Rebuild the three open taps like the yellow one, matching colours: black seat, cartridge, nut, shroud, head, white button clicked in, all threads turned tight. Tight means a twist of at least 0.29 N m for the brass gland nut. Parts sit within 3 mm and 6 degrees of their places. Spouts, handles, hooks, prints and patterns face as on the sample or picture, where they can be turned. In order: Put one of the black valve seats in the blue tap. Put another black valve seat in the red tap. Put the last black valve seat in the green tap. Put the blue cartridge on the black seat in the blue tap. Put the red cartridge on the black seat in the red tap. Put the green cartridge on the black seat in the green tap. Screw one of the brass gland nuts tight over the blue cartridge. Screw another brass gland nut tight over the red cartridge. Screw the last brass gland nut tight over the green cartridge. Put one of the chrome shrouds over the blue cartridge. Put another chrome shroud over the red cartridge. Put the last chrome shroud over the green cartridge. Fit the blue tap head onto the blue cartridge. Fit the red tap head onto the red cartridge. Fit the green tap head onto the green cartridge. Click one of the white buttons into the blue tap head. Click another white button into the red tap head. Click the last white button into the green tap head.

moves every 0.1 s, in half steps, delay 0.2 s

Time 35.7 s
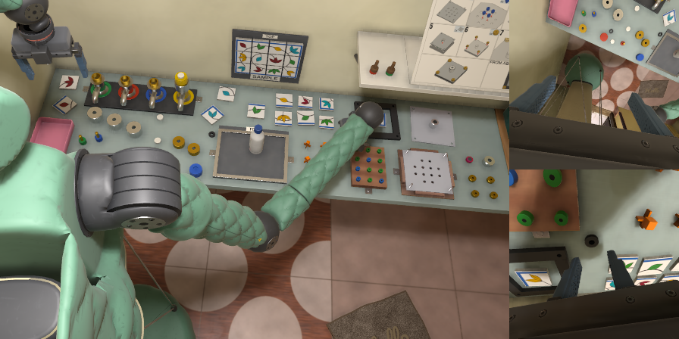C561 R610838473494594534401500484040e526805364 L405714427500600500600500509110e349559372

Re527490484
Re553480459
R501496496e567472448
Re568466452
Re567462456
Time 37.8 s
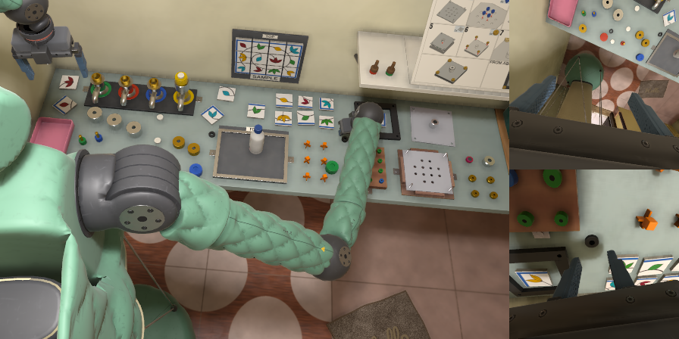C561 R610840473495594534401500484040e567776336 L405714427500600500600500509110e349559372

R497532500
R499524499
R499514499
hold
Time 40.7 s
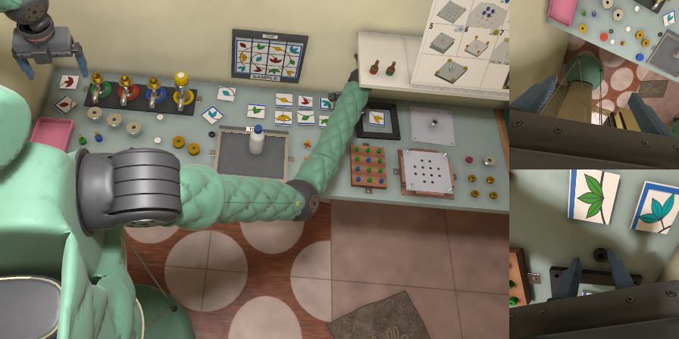C561 R615844493502600500481500598040e550783382 L405714427500600500600500509110e349559372

hold
R500492500500502500500
hold
hold
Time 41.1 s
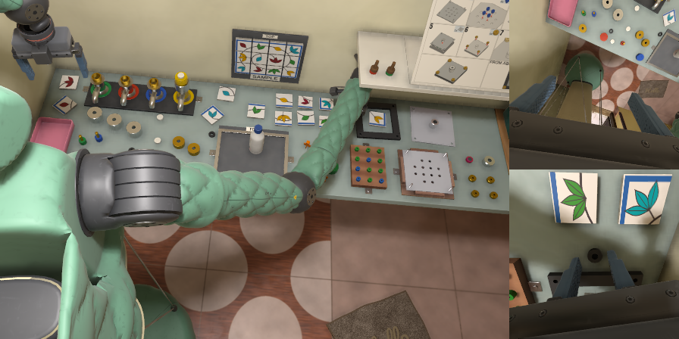C561 R615844493500600500484500599040e549782384 L405714427500600500600500509110e349559372

R497502500
R497510500
R496518499
R497518497
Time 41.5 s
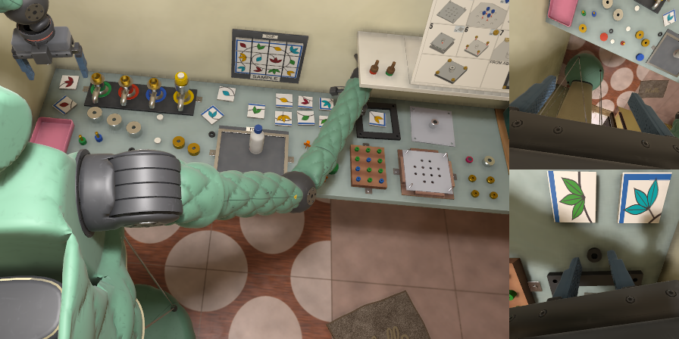C561 R615845494500600500484500599040e549782385 L405714427500600500600500509110e349559372

R500512497
R501506496
R501504496
hold
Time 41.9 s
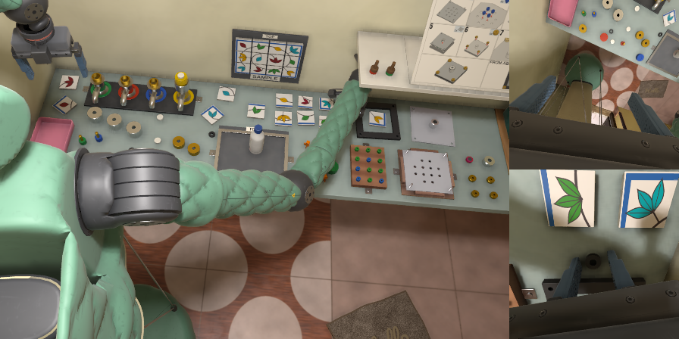C561 R615848494500600500484500599039e548782386 L405714427500600500600500509110e349559372

hold
R498498496
R498492496500500500477
R498490496
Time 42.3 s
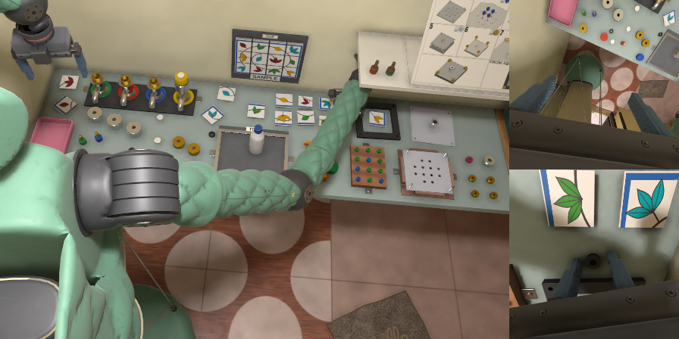C561 R615848494500600500484500599040e548782386 L405715427500600500600500509110e350559372

hold
hold
hold
hold
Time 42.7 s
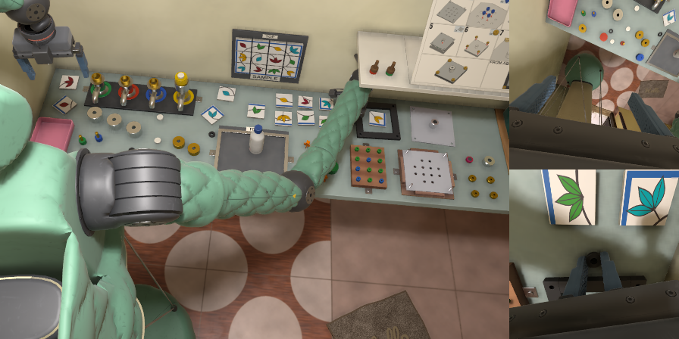C561 R615848494500600500484500599021e549782385 L406714427500600500600500509110e349559372

R497496497501500499495
hold
hold
R501492499500500494500
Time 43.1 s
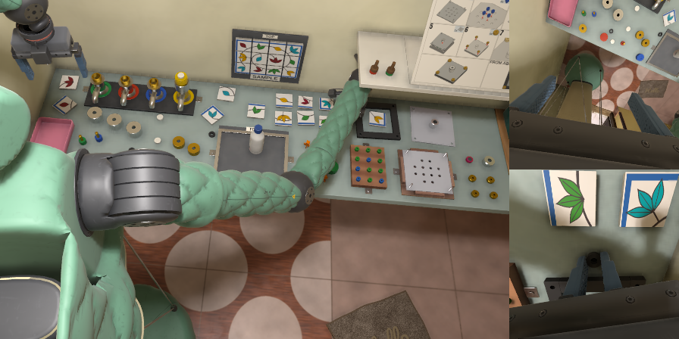C561 R614848494500600500484500599020e549783385 L405714427500600500600500509110e349559372

R501488499503500489500
R500486497502500480500
R498484496504500473500
R491480497505500472500
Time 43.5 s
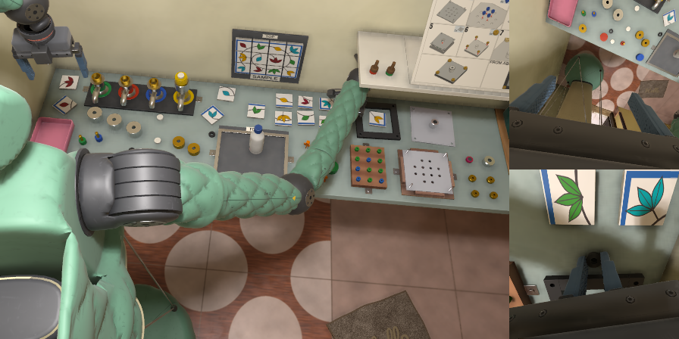C561 R615846494510599501484500599020e549784382 L405714427500600500600500509110e349559372

R483476495505500472500
R466476492505500477500
R447478491504500484500
R423478487501500493500
